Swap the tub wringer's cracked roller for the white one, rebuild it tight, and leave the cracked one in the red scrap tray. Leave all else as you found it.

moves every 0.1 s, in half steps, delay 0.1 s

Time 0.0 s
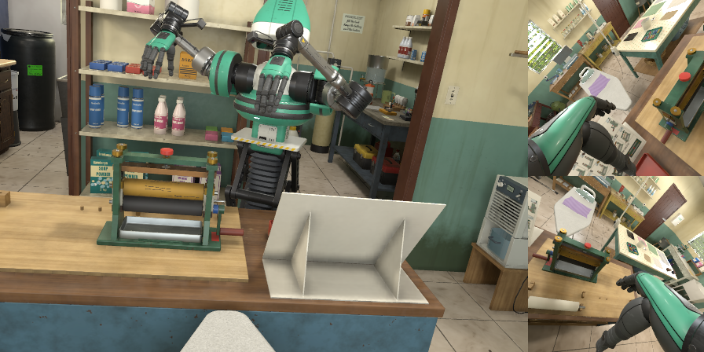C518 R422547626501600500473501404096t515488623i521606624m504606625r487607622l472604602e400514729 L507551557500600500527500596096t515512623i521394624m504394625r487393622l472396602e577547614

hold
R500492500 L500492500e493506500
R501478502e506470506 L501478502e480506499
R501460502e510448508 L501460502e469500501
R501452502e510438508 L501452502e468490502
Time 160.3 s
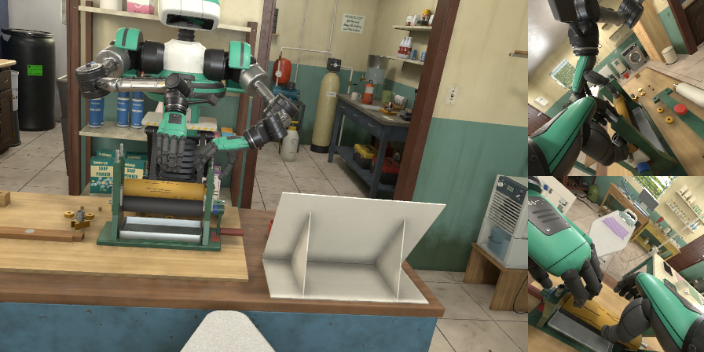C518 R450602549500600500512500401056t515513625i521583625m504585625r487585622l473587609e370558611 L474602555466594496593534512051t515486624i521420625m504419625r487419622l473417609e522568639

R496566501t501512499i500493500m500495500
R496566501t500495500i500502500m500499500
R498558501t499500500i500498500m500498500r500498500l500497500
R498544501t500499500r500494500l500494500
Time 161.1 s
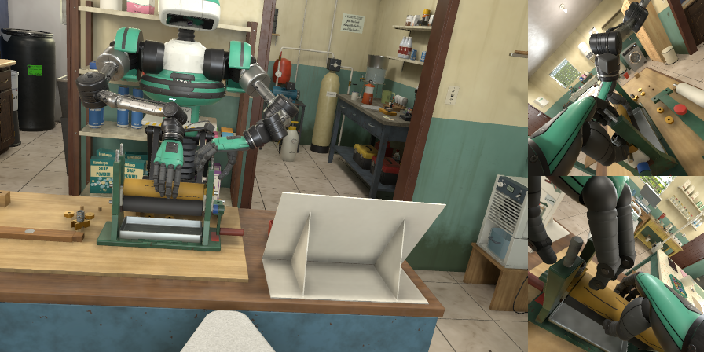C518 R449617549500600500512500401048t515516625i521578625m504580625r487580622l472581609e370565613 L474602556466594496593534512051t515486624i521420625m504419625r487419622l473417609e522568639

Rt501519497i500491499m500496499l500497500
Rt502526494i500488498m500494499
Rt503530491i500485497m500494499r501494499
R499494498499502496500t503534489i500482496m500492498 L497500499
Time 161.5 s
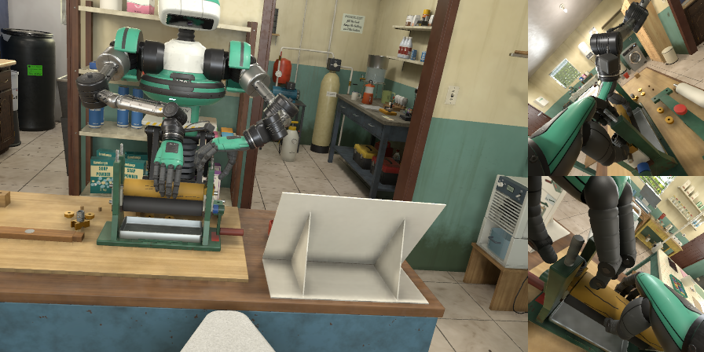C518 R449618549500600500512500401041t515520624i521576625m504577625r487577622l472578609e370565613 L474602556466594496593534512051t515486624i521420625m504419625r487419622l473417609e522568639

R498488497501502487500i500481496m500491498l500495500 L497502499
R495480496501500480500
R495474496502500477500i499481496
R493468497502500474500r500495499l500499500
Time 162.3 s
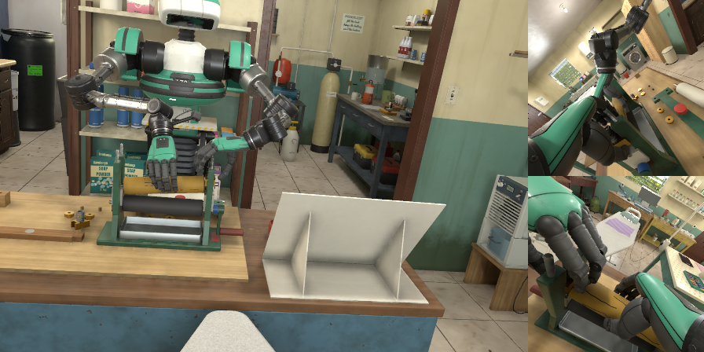C518 R448613549524597503512500401041t515519625i521575626m504576625r488576621l473575609e360568615 L474603555466594496593534512051t515486624i521420625m504419625r487419622l473417609e522568639

R496482498 L497502502
R499488498498500504500 L494504502
R499496498499500506500 L491504501
R499494498499502506500 L486502500
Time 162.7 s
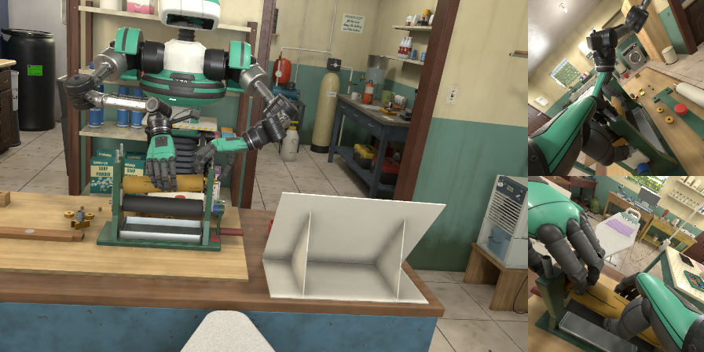C518 R448613549521598503512500401041t515519624i521575626m504576625r488576621l473575609e360568615 L473604555466594496593534512051t515486624i521420625m504419625r487419622l473417609e521568639

R499494498 L483500500
L480498499
L483498500
R499492498498500501500 L486498500
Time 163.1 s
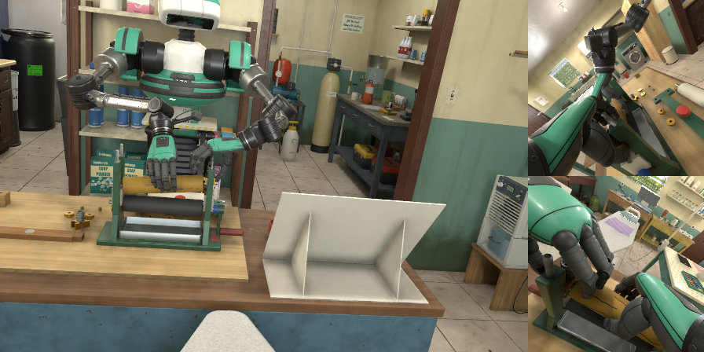C518 R448613549520598503511500401041t515519624i521575626m504576625r488576621l472575609e361567615 L470604555466594496593534512057t515492624i521420625m504419625r487419622l473417609e520569638

R499492498498500504500 Lt500494500
R499494498498500511500 L493500500t500492500
R499498498498502516500e522484490 Lt501490500
R499502498498502516500 Lt501489500
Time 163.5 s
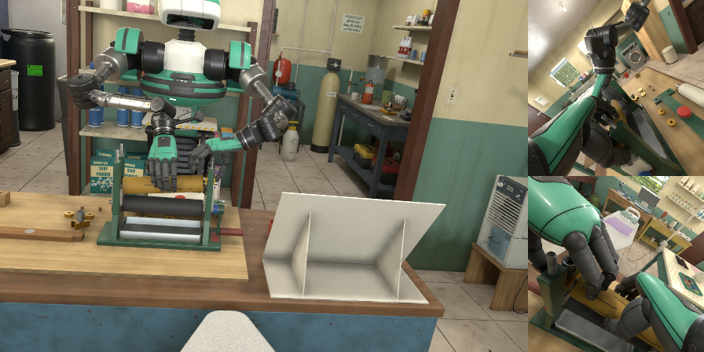C518 R448613549513599502512500401041t515519624i521575625m504576625r487576622l472575609e363566614 L470604555466594496593534512058t515493624i521420625m504419625r487419622l473417609e520569638

R499506498497502514500 Lt501488500
R500510500499500513500 Lt501487500
R503516501500500510500t502527493i500486497m501494499r500497500 Lt501486500
R504516502500500510500t500509499i500495500m500498500r500499500 Lt501485500
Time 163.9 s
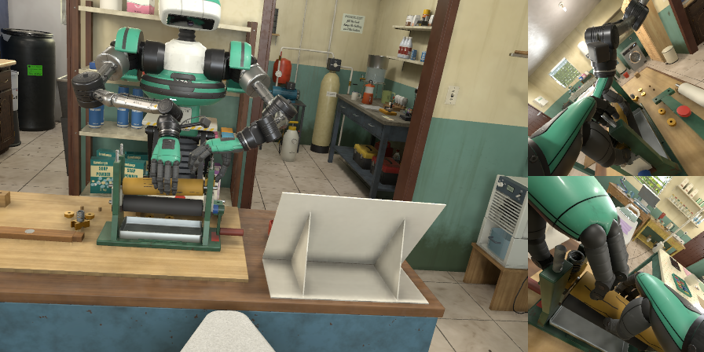C518 R448616548504600501511500401041t516520624i521575625m504576625r487576622l472575609e367565613 L470604555466594496593534512057t515492624i521420625m504419625r487419622l473417609e520569638

R505512504498500508500t499499500i500499500m499500500r500501500l500501500 L491498501500502500500t500494500i500503500m500503500r500503500l500502500
R503510505500500507500t499499500i500501500m500501500l500502500 L489500495502502492500t500493500m500501500r500506500l500506500
Rt500498500i500501500m500502500r500502500l500503500 L489502488502500482500t501485499i500506500m500503500
Rt500498500i500502500m500502500r500503500l500503500 L492504484502500477500t501473496i499510498m500505499
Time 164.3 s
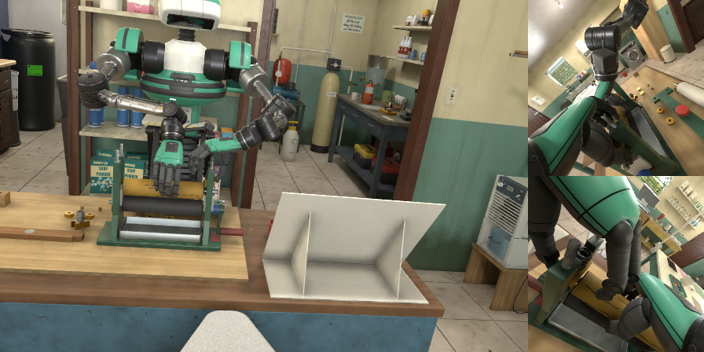C518 R449618549500600500511500401045t515518625i521577626m504578625r487578622l472577609e370565613 L470604554472596497595528512055t517492625i521424625m504421625r487424622l473422609e519567637

Rt500493500i500505500m500505500r500506500l500506500 L494504484500500476500t500470495i499511498m500505499
Rt500490500i500510500m500510500r500510500l500510500 L493502483502500474500t499468494i500509498m500505499r500501500
Ri500507500m500508500r500506500 L492500481502502474500t497474494i500504499m500502499
Rt500496500i500503500m500503500r500502500 L489500481502502477500t497476494
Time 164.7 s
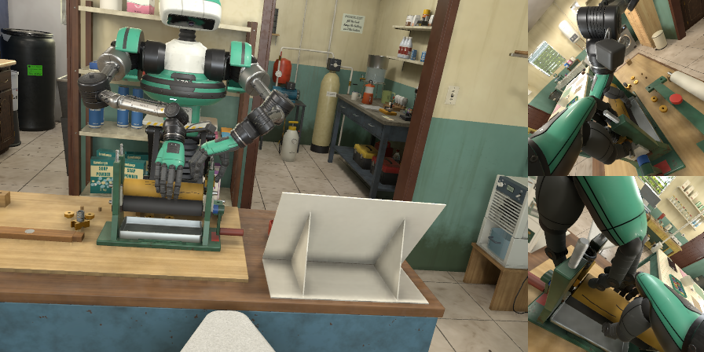C518 R450618549500600500511500401063t515508625i521586626m503587625r487587622l472587609e370565613 L472606552489599499599511513034t521480624i521436623m504428624r487425622l473423609e515563633

R492500496m500499500 L487500485502502477500t496480495
R482498495 L490498492500500486500t496479495
R472496495t500502500i500499500m501498500r500498500l500499500 L493496500t496482496
R468496495t500504500m501499500 L495496503t496480495
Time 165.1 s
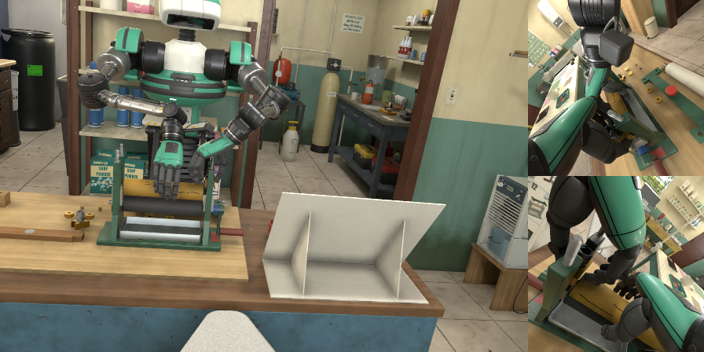C518 R446617549500600500511500401062t515508625i521585626m504585625r487586622l472587609e368565613 L473607551500600500599500513030t520477623i520436623m504427623r487425622l473423609e514561631

R471496496t501512500i500495500m500497500r500495500l500496500 L494496502t497479494i500502500m500501500
R477498498t500503500i500497500m500495500l500496500 L494496499t499471490i500511498m500511499r500502500l500502500
R482500498t500505500i500493500m500490500r500492500l500492500 L494496499i500512497r500507500l500508500
Rt499498500i500489500m500488500r500488500l500489500 L494496499t499472490i500513496m500509499r500511500l500511500
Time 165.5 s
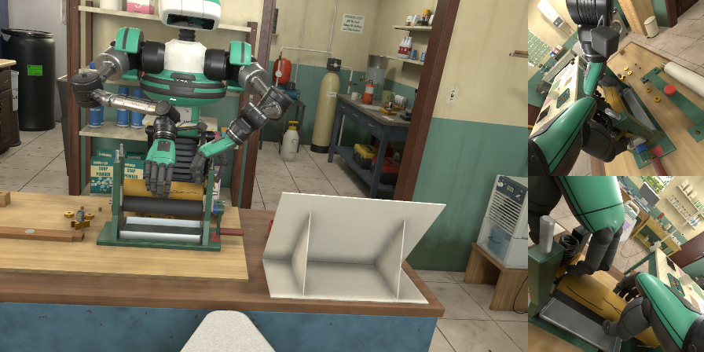C518 R443617548500600500511500401050t515514625i521581626m504579625r487580622l472581609e364566614 L474607552500600500599500513022t520473623i521436624m504435623r487428622l473426609e515561632

Rt500499500i500492500m500497500r500495500l500495500 L496496498t499471490i499515496m501506499r500510500l500510500
Rt500513498i500497499m500500499r500497499 L497496499
Rt502527494i500492497m500497498 L499496498
Rt503534490i500486496m500493498r501495499 L499496498t500471489i500516494m500506498r500505498
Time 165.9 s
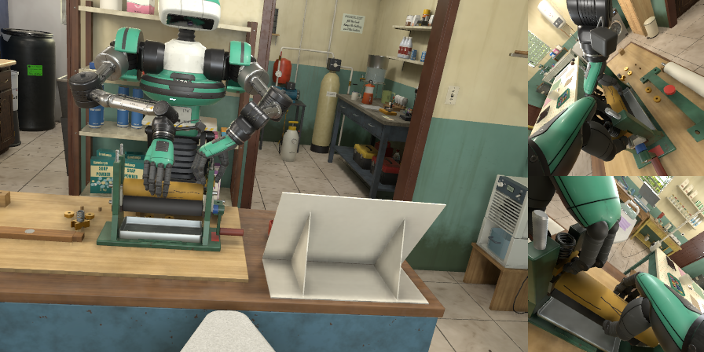C518 R442617548500600500511501401042t515518624i521575625m504576625r487576622l473576609e364566614 L474607552499600500599501512022t519472624i520436625m504435624r487436622l473436609e515561632

Rt502531491 Li500517494
Rt502533491i499481496m500489498l500496500
Rr500493499
Rt502533490i499482496 Lm500507498r501502500
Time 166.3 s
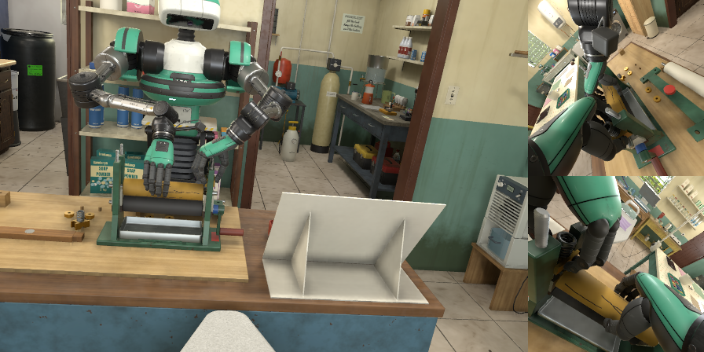C518 R442617548500600500511500401041t515518624i521574625m504575625r488575622l472573609e364566614 L474607552499600500599501512022t519472624i520436625m504435624r487438621l473436609e515561632

Rt503538487i500480495m500489497r500493499 L497488499t500468486i500519493m500508497
Rt503539487 L497474499t500467486r501503499e505482497
Rl500498500 L500454500t501463484i499523491m501512496r501504499l500504500
Ri499480495r501493498 L500438500
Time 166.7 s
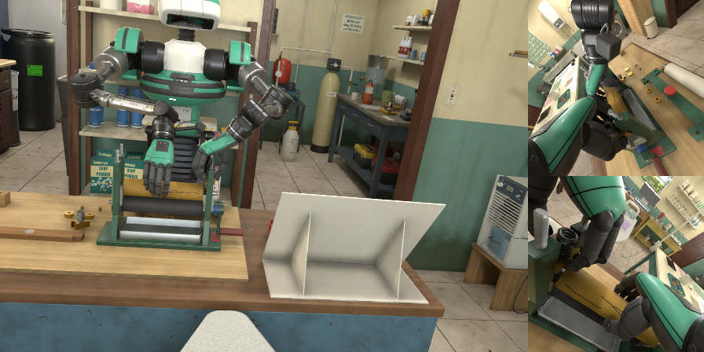C518 R442617548500600500512500401041t515518624i521574625m504574625r487574622l472573610e364565614 L474603552499600500599501512021t519472624i520436625m504436624r487438622l473437610e516559632

L500424500
Rt503538487i499481495 L499412498
Rt503537488i499482495r500494499 L507408507
L520418523502500499500t499465485m500510496
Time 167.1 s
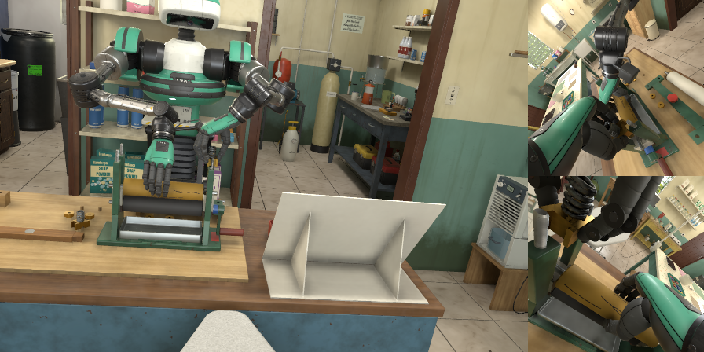C518 R442617548500600500512500401041t516518624i521574625m504574625r488574621l472572610e364565614 L474587552499600500599501512020t521472624i518436625m504437624r488439622l473440609e517553631

Rt502536489i500483496 L537438540t498467486i502523492r500503499
L547458552
R500490500 L552474556500500500500t497469487i502522492m501508497
R500476500 L549480554t497470488i501521492e556500544
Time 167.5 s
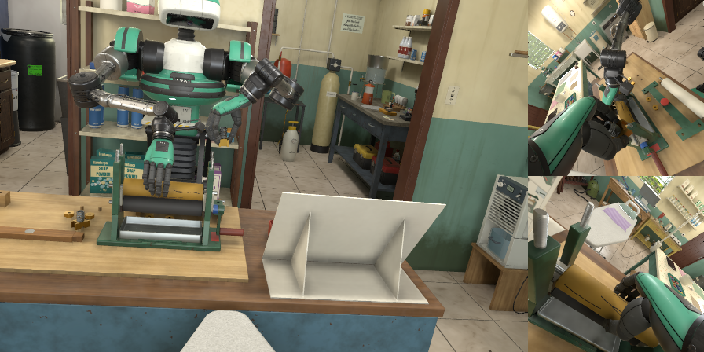C518 R442617548500600501512501401041t516518625i521574625m504574625r487574621l472572610e364565614 L483577561500600500599500512021t521472624i520436625m504437625r487439622l473440609e527552637

R500454500t502534489i499483496m501491497l501499500 L540484545t496472489i501520492r500502500e546498539
R500432500 L534486540t496473490i500519493m500508497e536496531
R498412501 L527488533t496474491i500518493
R499396503e497454488 L522488526i499517494m500508497r501503499
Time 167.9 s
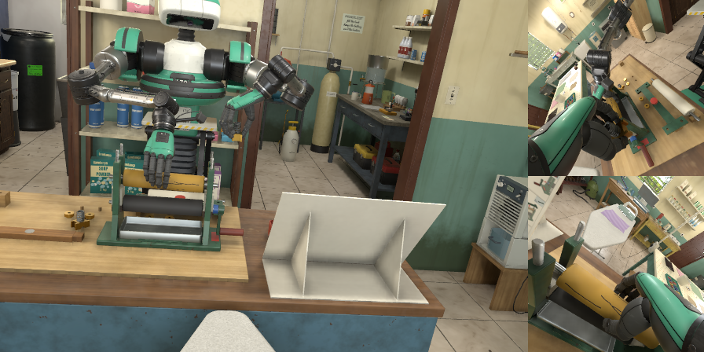C518 R442607548500600501511501401041t517518624i521574625m504574625r487574621l473572610e363561612 L490575569500600500599500512022t519473624i521437625m504436625r487438622l473440609e535551645

R501386502e501450487 L515492519t498474491
R501384502e502448489
R486396507e487456495 Lt499472490
R455420519
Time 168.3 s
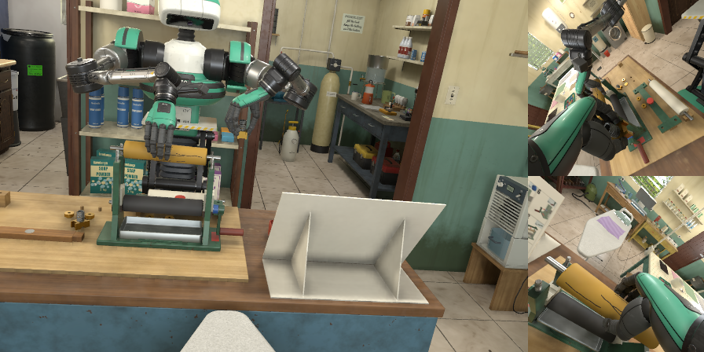C518 R440583548500600500511500401041t517518624i521574625m504574625r487574621l473572610e363552610 L492574571500600500599500512022t518473624i521437625m504436625r487438622l473440609e537551646

R422450528t499534489m500490497l499499500 Lt500471489i499518493
R403476534
R393490538
R391496539
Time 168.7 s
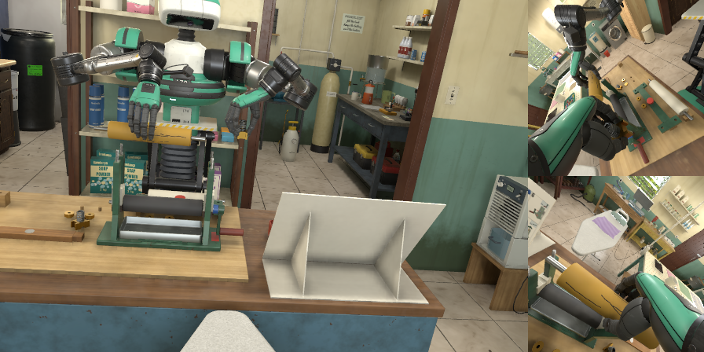C518 R424579554500600500511500401041t517518624i521574625m504574625r487574621l472571610e346551614 L492574571500600500599500512022t519473624i520437625m504436625r487438622l473440609e537551646

R393496538e401498550 Lt500470489i500519493m500509497
R395498537t499534490l501500500e405496557
R395500537e407494565 L493502507
R393508538e412496574 L476508514
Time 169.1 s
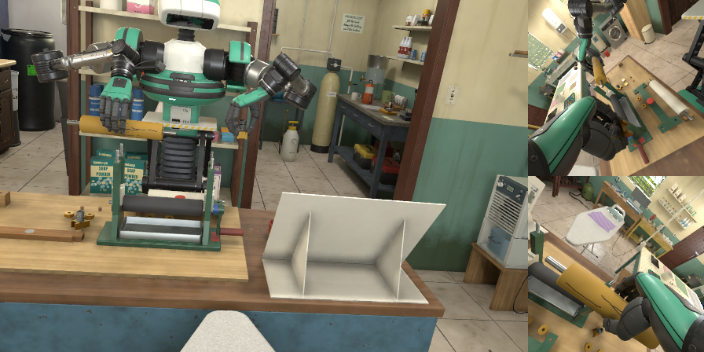C518 R401580562500600500512500401041t516518624i521574625m504574625r487574621l473572610e327551626 L491575571500600500599500512021t519473624i520437625m504437625r487438622l473440609e537551646

R395518537t498533490l500498499e417492580 L455516523t499471489m501508496
R400532538i500483496r501495499e423490586 L438522530
R408548535l500499500e434490585 L428532536t499472490i500518493r500502500
R418562532t499532490l501500500 L424538537t500471490
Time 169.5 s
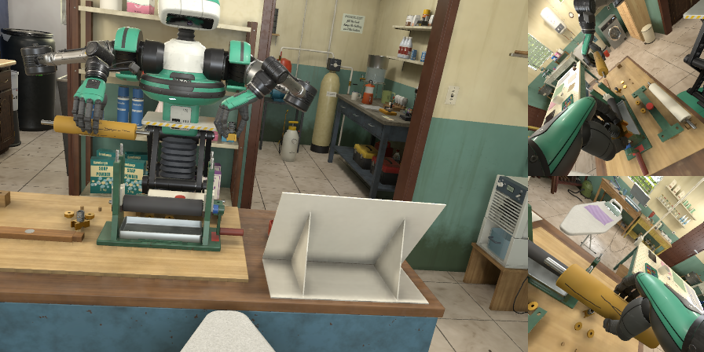C518 R384586568500600500512500401041t516518624i521574625m504574625r487574621l473572609e312550642 L480579576500600500599500512021t519473624i520437625m504437625r487438622l473440609e537555648

R427566528i500484496m501491497 L427546535t500470489i500519493r500503499
R437568525 L434560528
R445562522 L447574519
R453556520 L462586509
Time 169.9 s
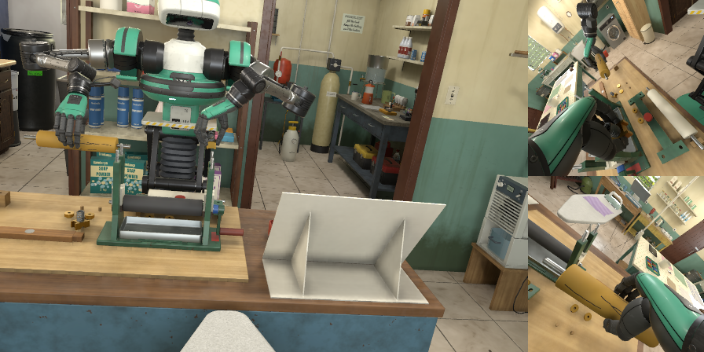C518 R370600573500600500511500401041t515518624i521574625m504574625r488574621l474572609e305548656 L467591581500600500599500512021t519473624i520437625m504437625r487439622l473440609e536560649

R458546516t499534489i499483496l499499500 L476592500
R464540515 L485594496e489530502
R472530512 L487594495
R478522510 L488594493
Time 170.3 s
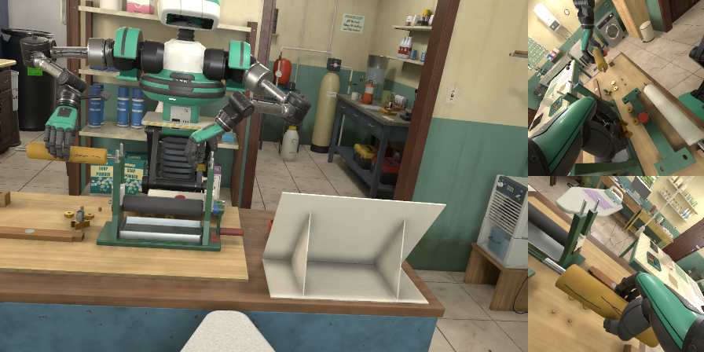C518 R363610576500600500511500401041t515518624i521574625m504574625r488574622l473572609e302546662 L463610580500600500599500512021t519473624i520437625m504437625r487439622l473440609e534567649

R487512506 L487594495
L487594495
R499496503 L487592495
L489588495
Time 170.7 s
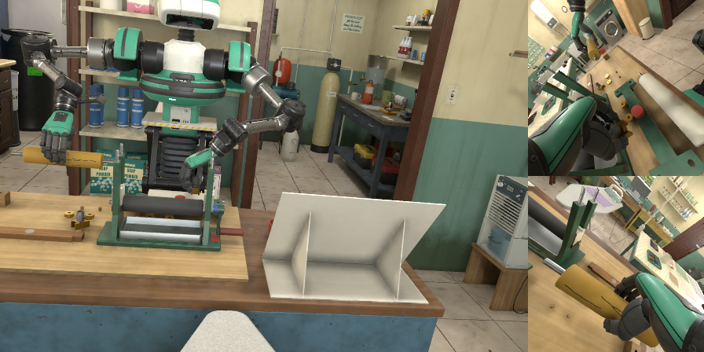C518 R361612576500600500511500401041t515518624i521574625m504574625r488574622l473572609e302545663 L460630579500600500599500512021t519473624i520437625m504437625r487439622l473440609e529574649

L493578497
L496570501e481520501
L498560501e484516498
L498550501
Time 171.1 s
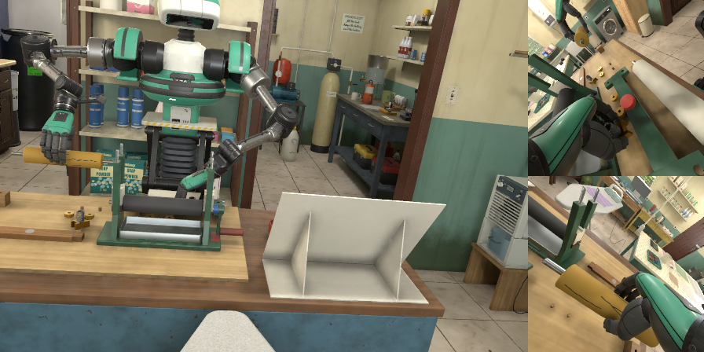C518 R361612577500600500511500401041t515518624i521574625m504574625r488574622l473572609e302545663 L459646579500600500599500512021t519473624i520437625m504437625r487439622l473440609e524579648

L500538500i500520492m500509496r501501500
L501526502
L501520502t499484496i500510497m500505499r500501500
Rt500534490m500490497l501498500 L501512502t500499500i499500500m501500500r499501500
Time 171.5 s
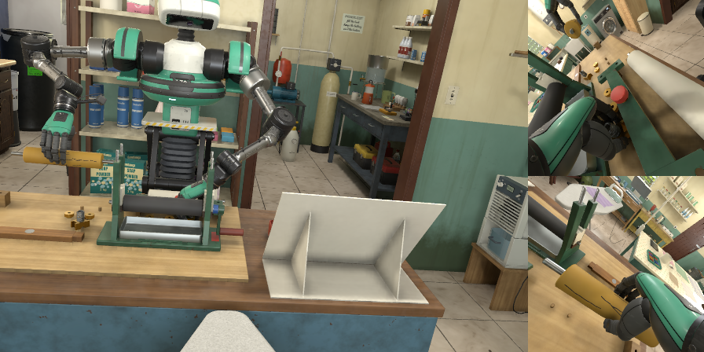C518 R361612577500600500511500401041t515518624i521574625m504574625r488574622l473572609e302545663 L459651578500600500599500512022t519474625i521437625m504437625r487439623l473440609e522582648

L501506502t500501500i499499500m500499500r500499500l500499500
Lt500501500i499498500m500498500r500498500l500498500
Li500498500m500498500r500497499l500497500
Lt500502500i500497500m500497500r500497499l500496500
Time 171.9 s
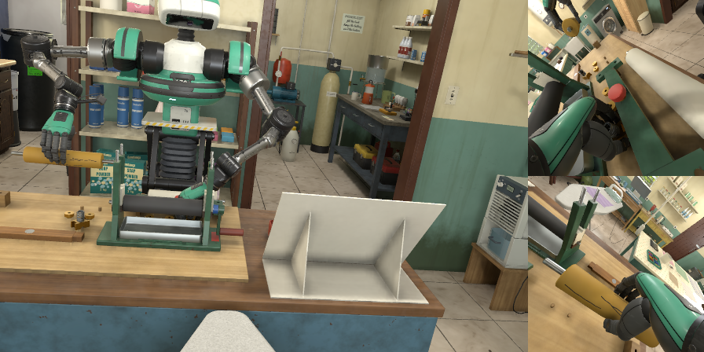C518 R361612577500600500511500401041t515518624i521574625m504574625r488574622l473572609e302545663 L459652579500600500599500512027t519476625i520435625m504434625r487437622l473438609e522582649

Lt498507499i500491500m500492500r500489499l500490500
Lt496508499i500491500m500492500r501488500l500489500
Lm500494500l500489500
Lt498501500i501498500
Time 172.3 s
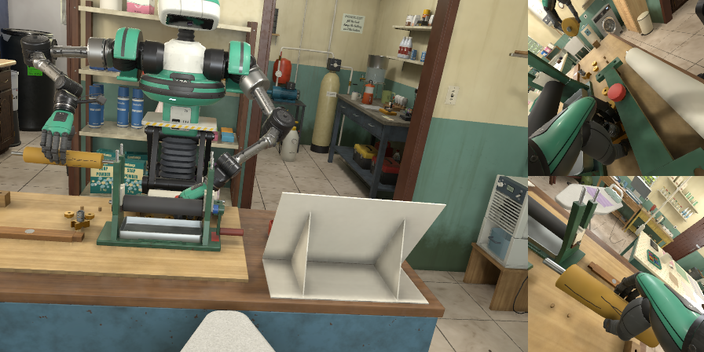C518 R361612577500600500511500401041t515518624i521574625m504574625r488574622l473572609e302545663 L459652579500600500599500512043t516483624i520426625m504426625r487425622l473426610e522582649

Lt499498500
hold
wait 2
L500480500t500501500i500499500m500499500l500498500
L500458500
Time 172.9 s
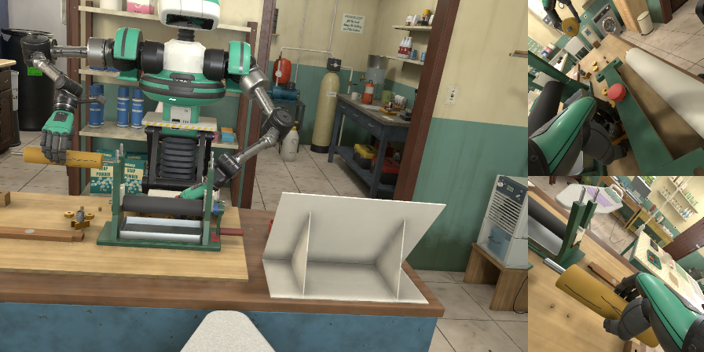C518 R361612577500600500511500401041t515518624i521574625m504574625r488574622l473572609e302545663 L459651579500600500599500512042t515482624i521425625m504425625r488424622l473422610e522582649

L500434500
L501424504500498500500t500503500i500497500m500497500r500497500l500497500
L496418512501490502500t500509500i500491500m500491500r500491500l500494500
L496422522499480503500e541470518
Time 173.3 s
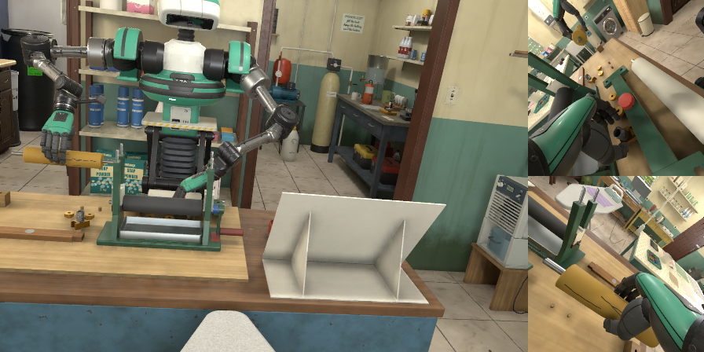C518 R361612577500600500511500401041t515518624i521574625m504574625r488574622l473572609e302545663 L458637579500600500599500514050t515486624i521421625m504421625r488420622l473418610e527577649

R502494503 L491442533499460503500l500495500
L490462538498444504500
L485478546499436506500
L485480549499434506500
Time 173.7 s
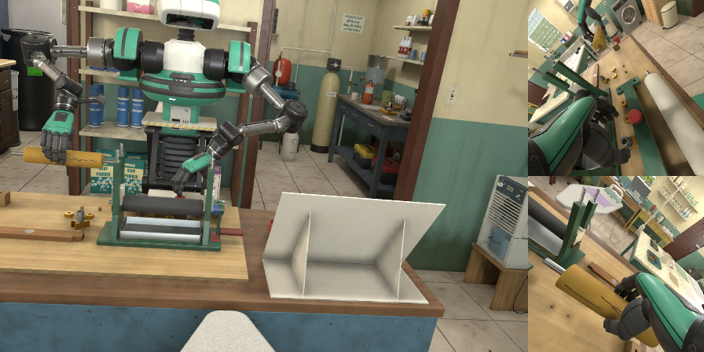C518 R361612577500600500511500401041t515518624i521574625m504574625r488574622l473572609e302545663 L456628586498600498589502546061t515491624i521416625m504415625r488415622l473413610e536574657

L480484549499432506500
L479490548497432507500
L478496546496432505500
L478500546495432503500
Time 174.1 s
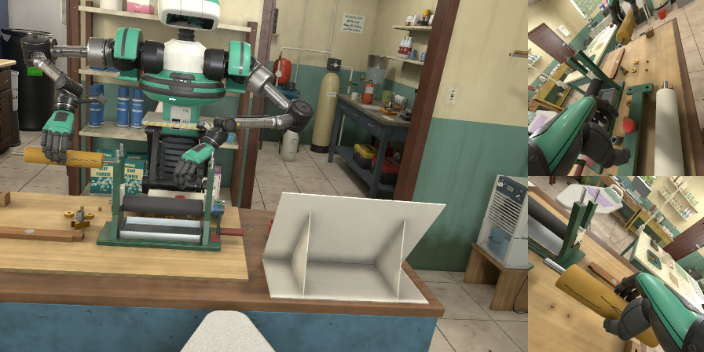C518 R361612577500600500511500401041t515518624i521574625m504574625r488574622l473572609e302545663 L452626595496600495558507581061t515491624i521416625m504415625r488415622l473413610e539577665

L477506545494432502500
L477512545494432502500
L477516542494436502500
Rt501534490i500484497r500495499l499499500 L478518539496440501500
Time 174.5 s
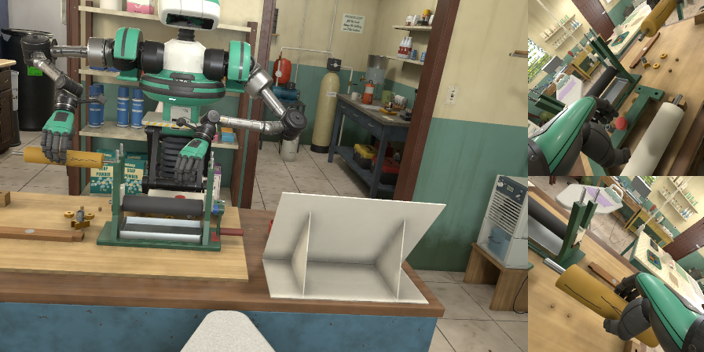C518 R361612577500600500511500401041t515518624i521574625m504574625r488574622l473572609e302545663 L448628604498599489517511598061t515491624i521416625m504415625r488415622l473413610e531590669

L481516532496448501500
L485514524497460499500
L493508514499478498500e469520497
Rt500532490 Le487506492
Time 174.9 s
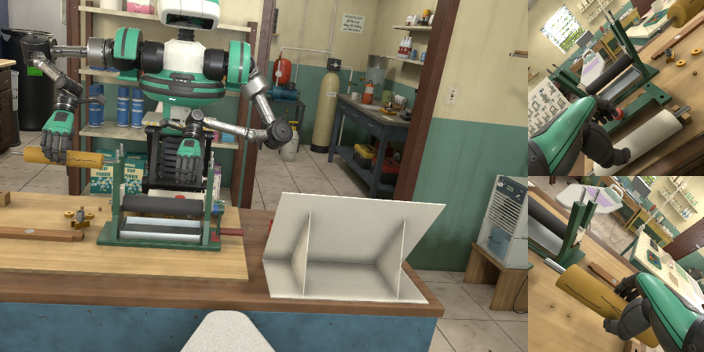C518 R361612577500600500511500401041t515518624i521574626m504574625r487574622l472572609e302545663 L445630609501599486489514598061t515491624i521416625m504415625r488415622l473413610e521598671

L501502502
hold
L501500502500500500500
hold
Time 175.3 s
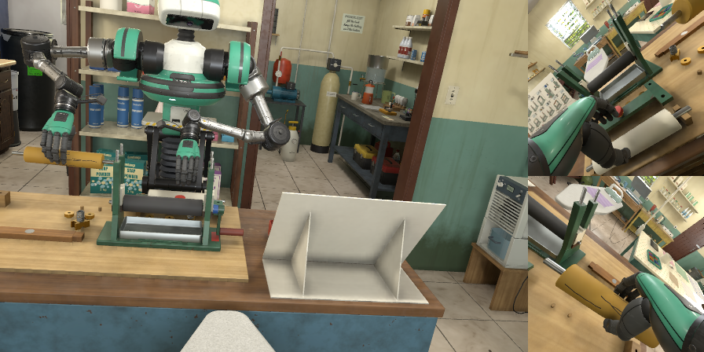C518 R361612577500600500511500401041t515518624i521574626m504574625r487574622l472572609e302545663 L445630609501599486488514598061t515491624i521416625m504415625r488415622l473413610e521598670

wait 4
L501500502
hold
hold
L501516502t500499500i500501500m500501500r500501500l499499499
L503534501
Rl501499500 L504548502l500501500
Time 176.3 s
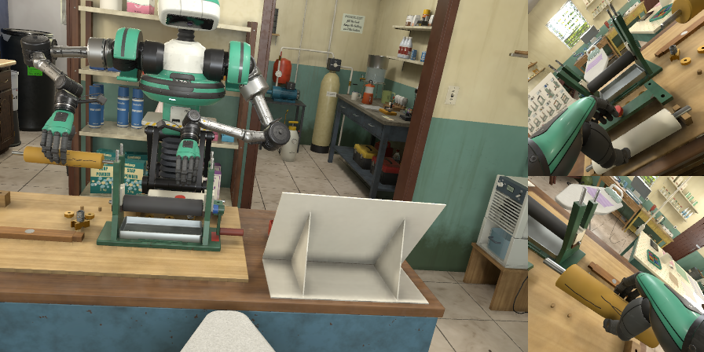C518 R361612577500600500511500401041t515518624i521574626m504574625r487574622l472572609e302545663 L445633609501599486488514598060t515491624i521416625m504416625r488415622l472413609e521598671

L504550502t500499501
L504546502500500500500
L504540502t500496500i500503500m500503500r500503500l500502500
L504532502t500495500i500505500m500505500r500505500l500504500
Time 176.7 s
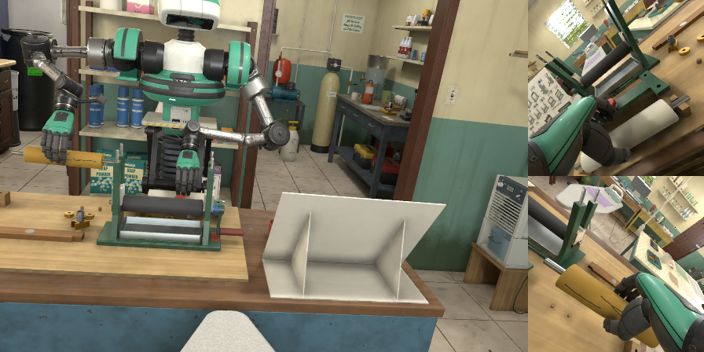C518 R361612577500600500511500401041t515518624i521574626m504574625r487574622l473572609e302545663 L446643609502599486488514598057t515489625i521417625m504417625r488417622l473414609e521599674

L503524501i500505500m500505500r500505500l500504500e503496501
L503514501t500495500m500501500l500504500
Lt501484497i500508499m500504499
Lt500498500i500502500m500501500r500502500l500503500
